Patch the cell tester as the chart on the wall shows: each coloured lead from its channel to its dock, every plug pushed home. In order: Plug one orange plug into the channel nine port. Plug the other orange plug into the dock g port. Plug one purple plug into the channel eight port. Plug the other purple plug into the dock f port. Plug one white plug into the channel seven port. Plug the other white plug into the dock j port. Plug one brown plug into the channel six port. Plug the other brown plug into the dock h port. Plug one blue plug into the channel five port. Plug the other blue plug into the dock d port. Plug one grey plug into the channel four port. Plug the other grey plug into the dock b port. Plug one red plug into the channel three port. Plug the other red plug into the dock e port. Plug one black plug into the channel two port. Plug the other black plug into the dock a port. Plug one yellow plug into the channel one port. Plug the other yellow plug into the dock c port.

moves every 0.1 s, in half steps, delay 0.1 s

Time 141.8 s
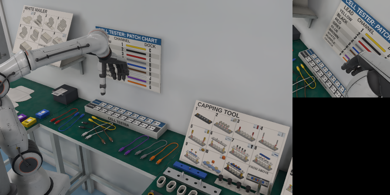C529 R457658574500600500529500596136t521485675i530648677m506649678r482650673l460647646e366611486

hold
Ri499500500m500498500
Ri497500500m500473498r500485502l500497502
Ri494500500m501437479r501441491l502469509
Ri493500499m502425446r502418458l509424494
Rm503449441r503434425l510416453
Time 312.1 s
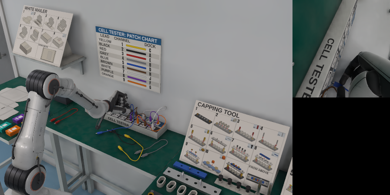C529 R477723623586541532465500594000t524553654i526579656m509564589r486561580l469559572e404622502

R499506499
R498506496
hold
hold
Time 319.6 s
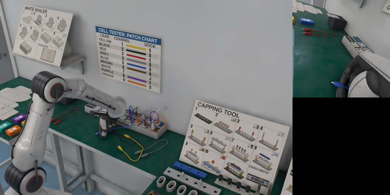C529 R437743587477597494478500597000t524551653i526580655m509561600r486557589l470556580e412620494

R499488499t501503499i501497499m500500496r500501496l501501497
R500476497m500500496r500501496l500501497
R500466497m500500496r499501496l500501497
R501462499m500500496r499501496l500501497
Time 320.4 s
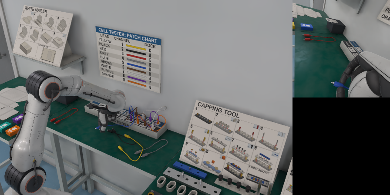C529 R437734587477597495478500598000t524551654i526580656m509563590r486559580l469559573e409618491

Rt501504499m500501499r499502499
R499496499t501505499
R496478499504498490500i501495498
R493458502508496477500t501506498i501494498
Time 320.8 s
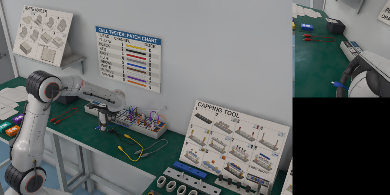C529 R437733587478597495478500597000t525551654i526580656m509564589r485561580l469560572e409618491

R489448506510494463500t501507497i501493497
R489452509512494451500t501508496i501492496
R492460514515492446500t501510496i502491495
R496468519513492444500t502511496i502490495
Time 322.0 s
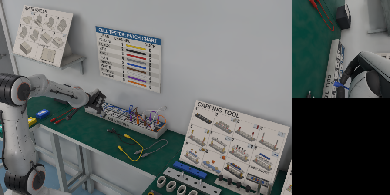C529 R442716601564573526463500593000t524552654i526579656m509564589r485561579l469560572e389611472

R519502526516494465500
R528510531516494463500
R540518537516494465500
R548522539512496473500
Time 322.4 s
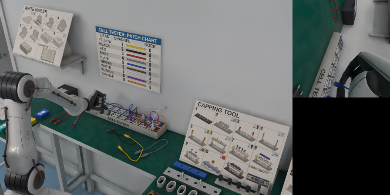C529 R447715607577553535459500591000t524552654i526579656m509564589r485561579l469560572e390612478

R549522535506500484500
R542516528503504494500
R525510515
R509502502
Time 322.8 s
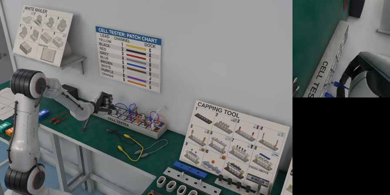C529 R458720616583541537459501591000t524552654i526579656m509564589r485561580l469560572e395616491

hold
Rt502509496i502491496
R500500500t501505498i501495498r500501499
R505508507
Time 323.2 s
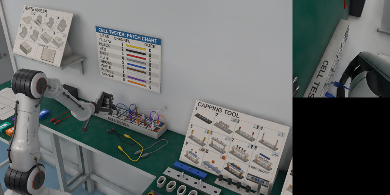C529 R458720616583541537459500591000t525552654i526580656m509564589r485561579l469560572e396616492

R506516514
R505516510
R503506503
R503500500
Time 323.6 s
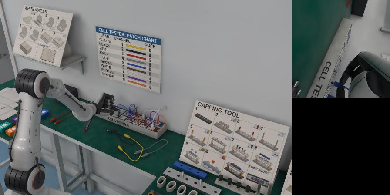C529 R459723618583541537459501591000t524551654i526580657m509564589r486562579l469560572e397618496

R503498500
R503500500
hold
R501502499
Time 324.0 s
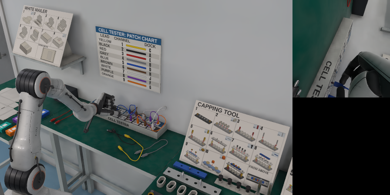C529 R459723619583541537459501591000t524551654i526580657m509564589r486562579l469560572e398618496

R500504497
R500508497
R500508497
Rt501507497i501493496
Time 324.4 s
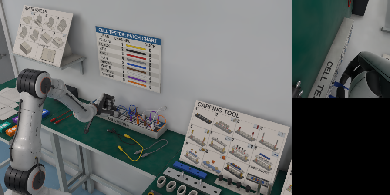C529 R459724619583541537459500591000t524551654i526580657m509564589r486562579l469560572e398618497

Rt502509496i501492495
Rt502510496i502490495
Rt502511495i502489495
Rt503514493i503486493
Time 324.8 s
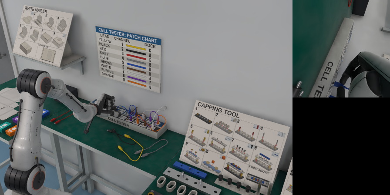C529 R460724619583541537459500591000t524552654i526580656m509564589r486562579l469560572e398618497

R498504493504502501500t503515493i503486492
R497504492506502503500t503516493i503485492
R498506493503502503500
R500508494
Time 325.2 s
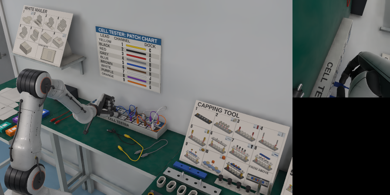C529 R459724618583541538460497592000t524553654i527580656m509564589r486562579l469560572e398618498

R500514494
R500520494
R498522493
R500522492
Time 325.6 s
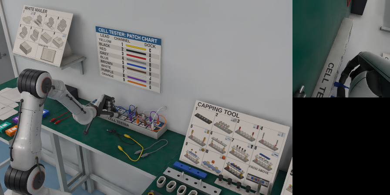C529 R459726618583541537460497592000t524553654i528580657m509564589r486562579l469560572e398619498

R500522492
R501522493
hold
R501520493
hold
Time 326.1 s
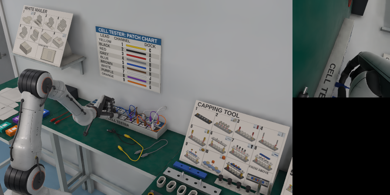C529 R459727618583541538460496592000t521553653i528580656m509564589r486562579l469560572e399619499

hold
R500514494t502507497i500492496
R501508496t501500500i500499500
R501506496t500499500i500501500
R501500499t501499500i501501500
R497498497t500498500i500502500
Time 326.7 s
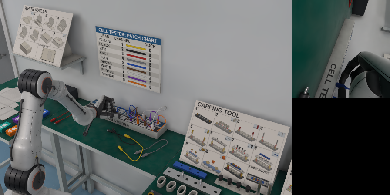C529 R459727618583541537460497592000t521552654i527581657m509564589r486562579l469560572e399619499

R490496493500498500500t500497500i500502500
R468494481494496503500t501496500i500504500
R446488467489494509500t502497500i499504499m500498507r500499502l500500503
R441480448482496516500t502499501i498502500m500499508r500497509l501497507
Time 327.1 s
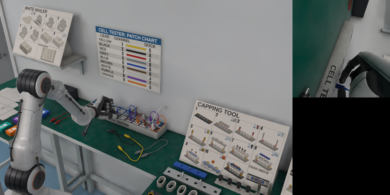C529 R456727616582543538459498591004t521549654i528584657m509564589r486562579l469560572e397618497

R452474437475498524500t502499501m500500508r500498506l502495507
R476474437474502528500i499500500m499500508r500496506l501498506
R501480443477506528500m499499507r500497505l500501504
R515484451483510528500m500500503l500501504
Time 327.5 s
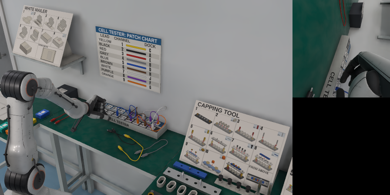C529 R446723604574559531457506590007t524547655i526586657m509563600r486558587l470555580e391612480

R520486458487512529500m500500503r500500503
R527488459488514530500r500501502
R536490455486516530500r500501502l501499501
R549488447483514533500
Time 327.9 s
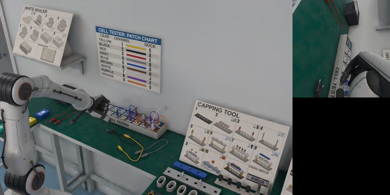C529 R448721594562576518463508593007t524546655i526587657m509562605r486556592l469556584e390611472

R561488440480514536500
R570488434480514542500
R575490431482512546500
R584492430486514550500
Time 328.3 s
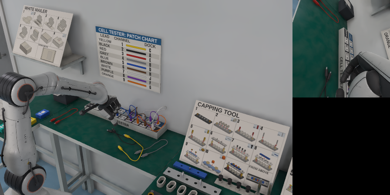C529 R459720581540591502469512594007t524547655i526587657m509562605r486557593l470556585e393611473

R589496430489516550500
R595500424495516550500
R599504420500516550500
R599510420503518544500
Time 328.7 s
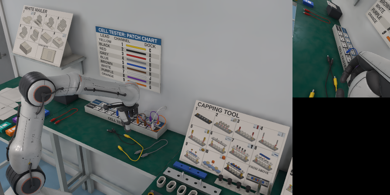C529 R476719565504600494475507597007t524547655i526587657m509562605r486557593l470556585e409615480

R592518424503518535500
R570522436501516523500
R543524453499512510500
R519514474
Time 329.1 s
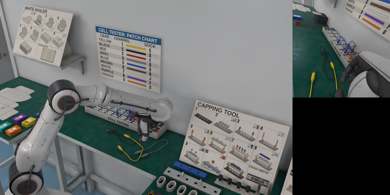C529 R493723550477597498486499599007t524546655i526587657m509562605r486557593l470556585e429624480

hold
hold
R500498500499502499500
hold
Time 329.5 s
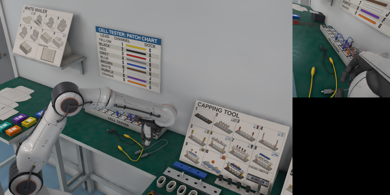C529 R496725546475597498489499599007t524546655i526587657m509562605r486557593l470556585e431625480

R499498499
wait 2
R497498500
hold
R496498499
hold
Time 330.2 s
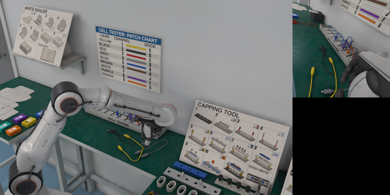C529 R496725547476597498490500599007t524546655i526587657m509562605r486557593l470556585e431625480

hold
hold
R487520499t500497500i499503500
R476542500500502500500
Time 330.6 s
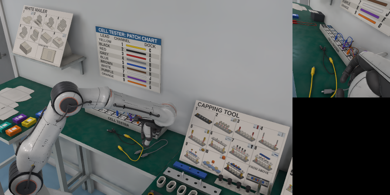C529 R496725546476597498490500599007t524546655i526587657m509562605r486557593l470556585e430625480

R476550500499504499500
R482544499500506497500
R487540499
R491538498500502500500
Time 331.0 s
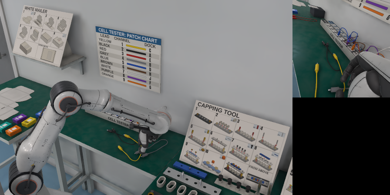C529 R491736546476597498493500600011t524544655i525590657m509562605r486557593l470556585e430624480

R496534499
R499526499
R497514500
Rt501500500
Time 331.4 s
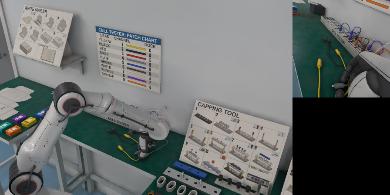C529 R490742546475597498493500600011t524544654i525589656m509562605r486557593l470556585e432626481

hold
hold
Rt500503500i500497500
R497500497t500505500i500495500
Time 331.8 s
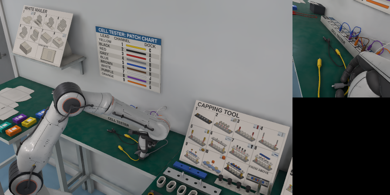C529 R490742546476597498493500600011t524544654i525589656m509562605r486557593l470556585e432626481

hold
Ri501495500
Rt500502500i501495500
Rt500502500i501495500
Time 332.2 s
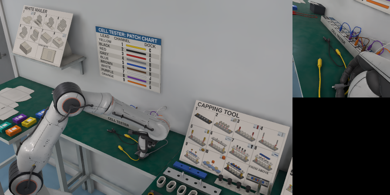C529 R490742546476597498493500600004t524548654i526584657m509562605r486557593l470556585e432626481

Rt500503500i500495500
Rt500501500i500498499
Rt501506498i501494497m500500497r500501497l500500497
Rt501510496i502490495m500500495r500500496l501500496
